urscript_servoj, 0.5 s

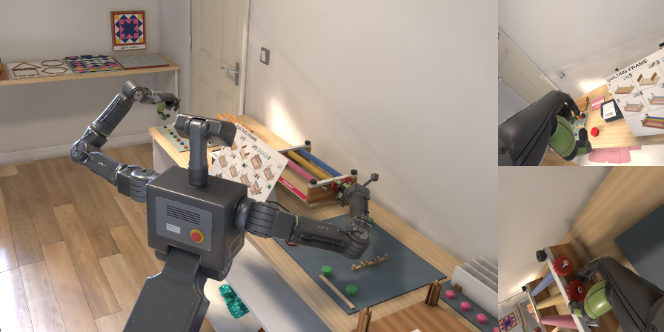R joints 56 58 -50 79 94 -41 115, 657 -308 888, 59 81 -1, 42 -32 -85, 39, tips 16 18 124, 23 73 125, 6 72 125, -10 43 56, -22 42 51. L joints 88 79 -37 109 90 -79 16, 440 359 1136, 40 -12 -91, -88 24 -42, 16, tips 17 -26 107, 17 -69 108, 6 -44 74, -10 -40 66, -22 -39 60. Torso joints 279. Base. Camera -1182 -676 1857, 83 35 -44, 41 -91 6
servoj([0.9768, 1.0050, -0.8757, 1.3843, 1.6387, -0.7119, 2.0028]) # right
rq_move(151) # right
set_thumb([0.016, 0.018, 0.124]) # right
set_index([0.023, 0.073, 0.125]) # right
set_middle([0.006, 0.072, 0.125]) # right
set_ring([-0.010, 0.043, 0.056]) # right
set_little([-0.022, 0.042, 0.051]) # right
servoj([1.5360, 1.3805, -0.6490, 1.9032, 1.5768, -1.3722, 0.2851]) # left
rq_move(214) # left
set_thumb([0.017, -0.026, 0.107]) # left
set_index([0.017, -0.069, 0.108]) # left
set_middle([0.006, -0.044, 0.074]) # left
set_ring([-0.010, -0.040, 0.066]) # left
set_little([-0.022, -0.039, 0.060]) # left
set_torso([0.279])
set_base([0.000, 0.000, 0.0000])

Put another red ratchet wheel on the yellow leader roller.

servoj([0.9829, 0.9938, -0.8805, 1.3811, 1.6256, -0.7109, 2.0150]) # right
rq_move(190) # right
set_thumb([0.018, 0.039, 0.120]) # right
set_index([0.023, 0.062, 0.123]) # right
set_middle([0.006, 0.063, 0.122]) # right
rq_move(213) # left
set_little([-0.021, -0.039, 0.059]) # left
set_base([0.000, 0.000, -0.0001])
